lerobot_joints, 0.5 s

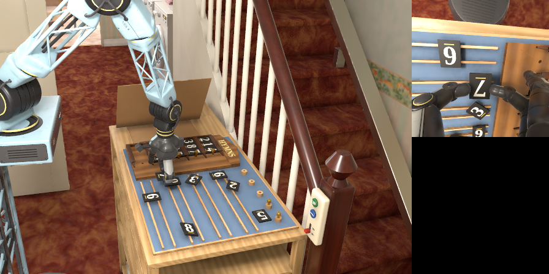R joints 33 42 34 131 -51 20 -53, 527 7 60, -1 11 -99, -11 99 11, 36, tips 0 -32 158, 30 99 174, 0 28 160, -30 99 174. Torso joints 638. Camera 387 -1372 936, 18 87 -46, 98 -19 3
{"j1.pos": 33.1, "j2.pos": 42.1, "j3.pos": 34.3, "j4.pos": 131.5, "j5.pos": -51.3, "j6.pos": 20.3, "j7.pos": -52.7, "grip.pos": 24, "thumb_x.pos": 0.0, "thumb_y.pos": -31.5, "thumb_z.pos": 158.2, "index_x.pos": 30.3, "index_y.pos": 98.9, "index_z.pos": 174.3, "middle_x.pos": 0.0, "middle_y.pos": 28.1, "middle_z.pos": 160.3, "ring_x.pos": -30.3, "ring_y.pos": 99.4, "ring_z.pos": 173.9, "t1.pos": 638.1}

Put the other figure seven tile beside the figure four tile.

{"j1.pos": 22.3, "j2.pos": 43.7, "j3.pos": 34.5, "j4.pos": 129.5, "j5.pos": -48.9, "j6.pos": 18.5, "j7.pos": -45.1, "grip.pos": 14, "thumb_x.pos": 0.0, "thumb_y.pos": -27.7, "thumb_z.pos": 156.4, "index_x.pos": 30.3, "index_y.pos": 99.0, "index_z.pos": 174.2, "middle_x.pos": 0.0, "middle_y.pos": 21.5, "middle_z.pos": 157.6, "ring_x.pos": -30.3, "ring_y.pos": 99.6, "ring_z.pos": 173.8, "t1.pos": 638.1}
